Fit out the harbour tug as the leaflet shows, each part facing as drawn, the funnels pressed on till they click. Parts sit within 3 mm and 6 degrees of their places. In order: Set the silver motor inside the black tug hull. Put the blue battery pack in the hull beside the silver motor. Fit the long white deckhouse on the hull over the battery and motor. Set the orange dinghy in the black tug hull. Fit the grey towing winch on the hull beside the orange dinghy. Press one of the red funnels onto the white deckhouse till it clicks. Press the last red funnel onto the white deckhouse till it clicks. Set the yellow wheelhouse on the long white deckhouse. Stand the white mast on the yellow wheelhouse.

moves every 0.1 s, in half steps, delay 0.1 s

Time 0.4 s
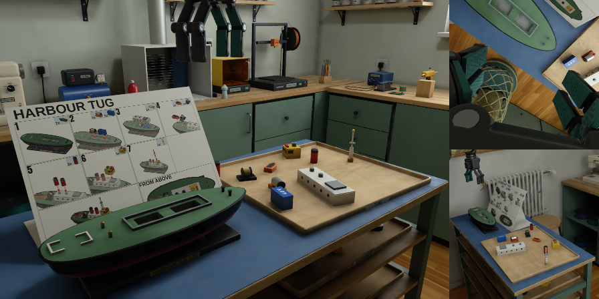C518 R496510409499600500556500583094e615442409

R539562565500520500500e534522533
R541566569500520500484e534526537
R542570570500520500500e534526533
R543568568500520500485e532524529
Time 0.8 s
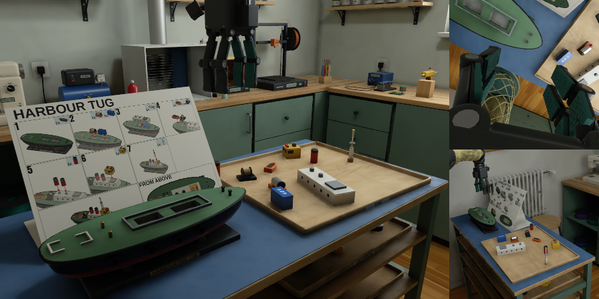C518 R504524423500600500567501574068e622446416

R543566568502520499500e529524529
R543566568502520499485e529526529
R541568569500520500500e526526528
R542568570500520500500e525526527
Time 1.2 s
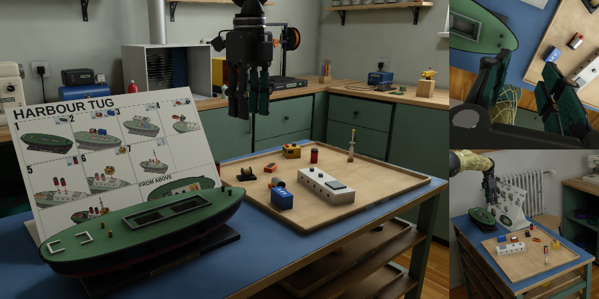C518 R514539438500600500578500563042e629452422

R542568570502520499500e524528525
R543566568502520499500e521530524
R542568566502522499500e521528524
R540570567500522500500e517528525
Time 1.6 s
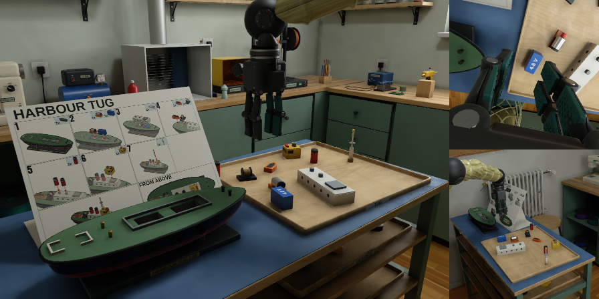C518 R523555453500600500587500550042e634459428

R537572562500520500500e513528523
R532572555503518501500e510530522
R526564543503514501500
R520556530502512499500
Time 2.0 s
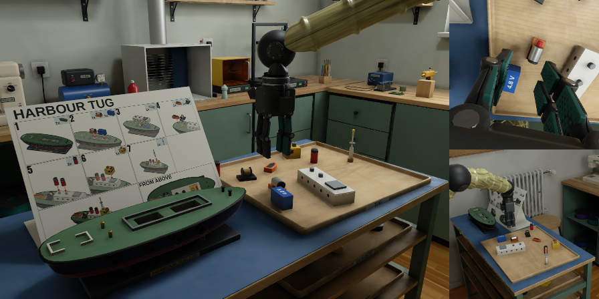C518 R531571467500600500593500537042e637465434

R511544517
R506530508
R503516501
R502506499
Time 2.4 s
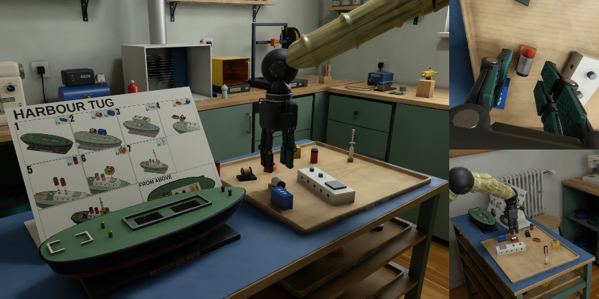C518 R534579470500600500594500533042e636469436

R499500498
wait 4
R499498498
hold
hold
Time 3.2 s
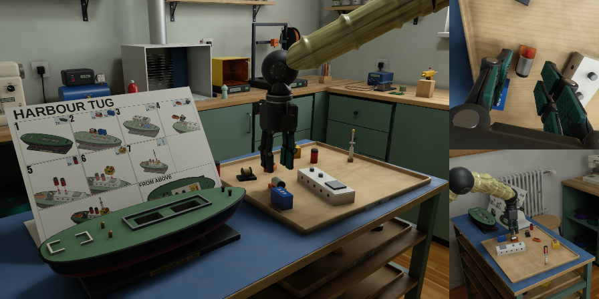C518 R534580470500600500594500533042e636469436

R501500497
R501512497498500501500e504510507
R502526496e505516511
R503538498e498516511
R503540498500498500500e494514509
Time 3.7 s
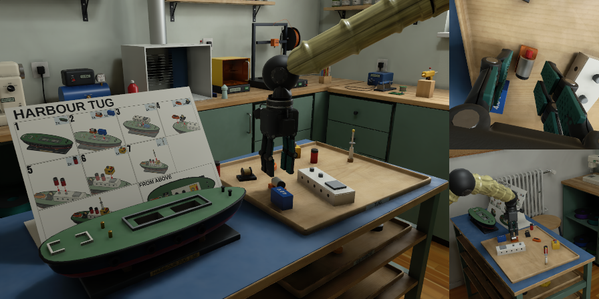C518 R534584470500600499594500534042e636471437

R502534496e493512507
R501524497
R500512500
hold
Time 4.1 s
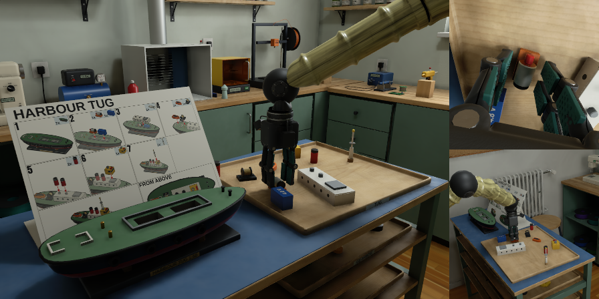C518 R534590470500600499594500534042e634473439

hold
R501498497501500502460
R501498497501500502460
R499498498500500500460
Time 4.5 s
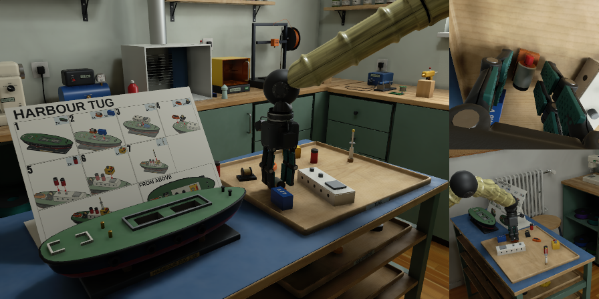C518 R535591470499600500594501534036e634473439

R499500498500500500474
hold
hold
hold
hold
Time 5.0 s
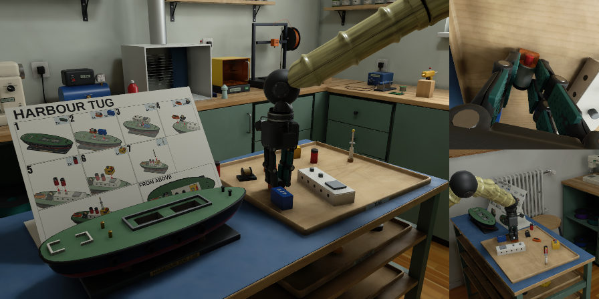C518 R534591469499600500594501534023e635473439

R500480500501500497500
R499456498
R491426489501492497500e513478487
R482408481500482500500e514478486
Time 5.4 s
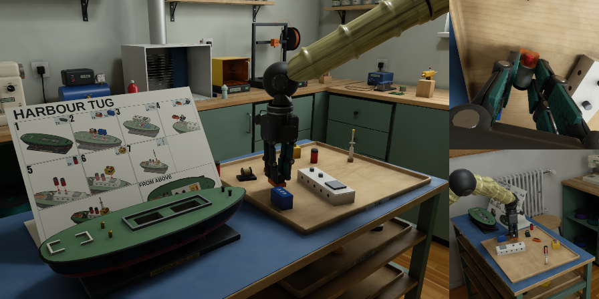C518 R534585469500600500594500535023e635471438

R466408467500470500500e501474483
R452420450499460498500e483478485
R437442434499452498500e465484487
R429464427500446500500e453492491
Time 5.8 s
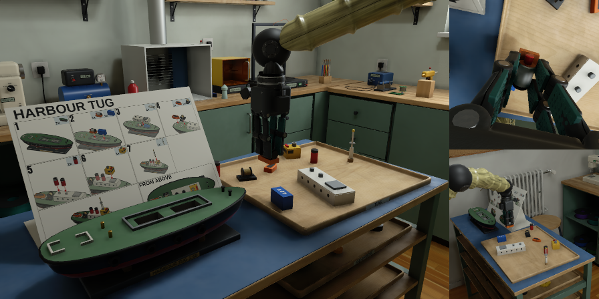C518 R526566461501600500582499557023e635466434

R424482423500442500500e445498493
R423490421498442501500e439502495
R422496420498442501500e436506497
R423498421498440501500
